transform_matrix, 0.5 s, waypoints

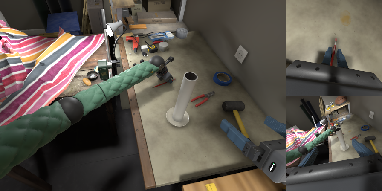R 613 -130 447, 63 68 -37, 69 -72 -13, 110. L 1070 237 16, 49 -26 -83, -47 -88 0, 18. Camera 318 -35 761, 55 34 -76, 55 -83 3
right matrix: 0.356 0.686 0.634 0.613 0.172 -0.715 0.677 -0.130 0.919 -0.132 -0.373 0.447; gripper: 0.110
left matrix: 0.731 -0.474 0.491 1.070 -0.395 -0.880 -0.262 0.237 0.557 -0.003 -0.831 0.016; gripper: 0.018

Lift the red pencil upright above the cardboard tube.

right matrix: 0.355 0.686 0.635 0.613 0.173 -0.715 0.677 -0.130 0.919 -0.130 -0.373 0.446
left matrix: 0.735 -0.469 0.490 1.070 -0.392 -0.883 -0.258 0.237 0.553 -0.002 -0.833 0.015; gripper: 0.006
